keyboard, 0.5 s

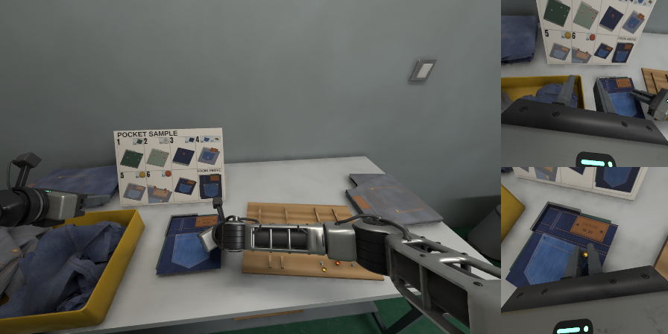R -133 519 389, -47 67 58, 77 0 63, 12. L -393 335 348, 13 61 78, 99 0 -17, 36. Base. Camera 1361, 0 57 82, 100 0 0

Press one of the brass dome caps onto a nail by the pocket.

R> f7 x2
